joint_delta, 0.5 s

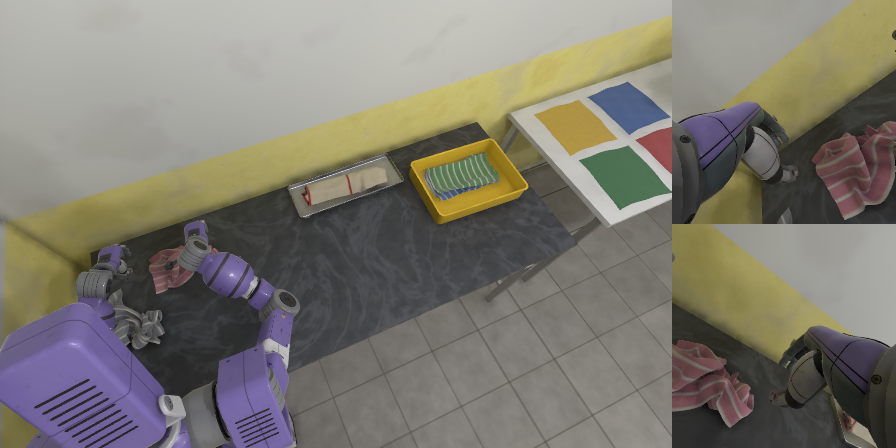R joints 60 20 -38 98 11 -82 41, 604 -104 201, 21 -1 -98, 98 -5 21, 40, tips 15 19 124, 21 74 126, 4 74 125, -13 75 121. L joints 56 18 -26 96 13 -79 25, 614 131 202, 21 -1 -98, -98 5 -21, 40, tips 15 -19 124, 21 -74 125, 4 -75 125, -13 -75 122. Torso joints 499. Base. Camera -82 -325 1308, 45 -18 -87, -37 -93 0

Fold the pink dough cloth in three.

R500501500500500500500500t500499500 L500499500500499500500499t500500500 B500507500
